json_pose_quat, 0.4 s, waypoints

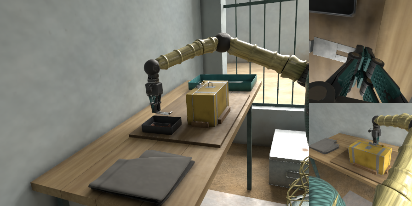R 918 -235 67, 1 0 -100, 80 -60 0, 1. Base. Camera 885 1210 529, 3 -96 -28, -100 0 -10
{"arm": {"position": [0.918, -0.235, 0.067], "rotation": [0.000, 0.895, 0.446, 0.003], "gripper": 0.001}, "base": [0.000, 0.000, 0.000]}

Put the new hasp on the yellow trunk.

{"arm": {"position": [0.857, -0.223, 0.131], "rotation": [0.003, 0.975, 0.223, 0.001], "gripper": 0.000}}
